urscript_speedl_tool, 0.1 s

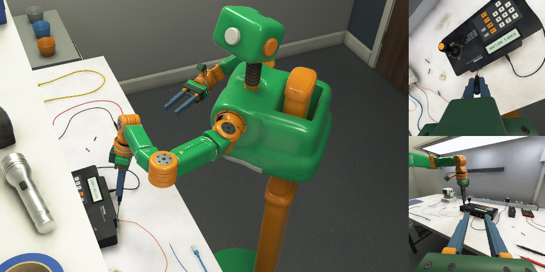R -56 1166 1397, -63 10 -77, -76 9 64, 35. L -198 1218 1082, -15 97 -19, 8 21 98, 12. Camera 1353, 3 68 74, 100 -4 0

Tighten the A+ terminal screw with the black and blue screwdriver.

speedl(in_tool([0.000, 0.000, 0.000, 0.00, 0.00, 0.00]), a=5) # right
rq_move(144) # right
speedl(in_tool([0.001, 0.009, -0.001, 0.00, 0.00, 0.00]), a=5) # left
rq_move(255) # left
